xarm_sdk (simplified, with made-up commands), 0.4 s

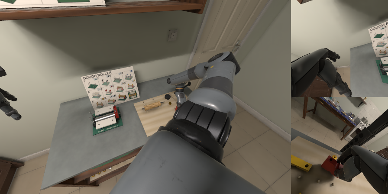R 167 -624 70, 0 0 -100, -69 72 0, 14, tips 17 31 123, 25 62 124, 6 61 125, -13 41 58. L 604 57 430, 0 0 -100, -100 0 0, 96, tips 17 13 122, 29 -106 123, 6 -107 125, -18 -107 121. Base. Head -53 47. Camera 99 -65 711, 41 -54 -73, -80 -61 0
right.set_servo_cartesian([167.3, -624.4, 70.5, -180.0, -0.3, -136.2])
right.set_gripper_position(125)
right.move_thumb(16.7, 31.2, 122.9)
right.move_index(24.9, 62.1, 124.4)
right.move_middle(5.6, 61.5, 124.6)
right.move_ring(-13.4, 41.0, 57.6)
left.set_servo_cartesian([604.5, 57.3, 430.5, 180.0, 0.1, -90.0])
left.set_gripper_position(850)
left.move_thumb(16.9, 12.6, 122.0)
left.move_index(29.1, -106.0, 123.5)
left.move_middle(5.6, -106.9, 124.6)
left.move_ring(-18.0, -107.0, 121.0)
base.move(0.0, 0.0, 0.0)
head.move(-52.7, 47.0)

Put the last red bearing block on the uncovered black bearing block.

right.set_servo_cartesian([193.0, -597.0, 145.1, -180.2, -0.3, -140.5])
right.set_gripper_position(0)
right.move_thumb(19.1, 54.7, 113.5)
right.move_index(23.9, 49.4, 120.2)
right.move_middle(5.6, 48.5, 118.6)
right.move_ring(-13.2, 41.1, 57.2)
left.set_servo_cartesian([604.3, 58.2, 430.5, 180.0, 0.0, -90.0])
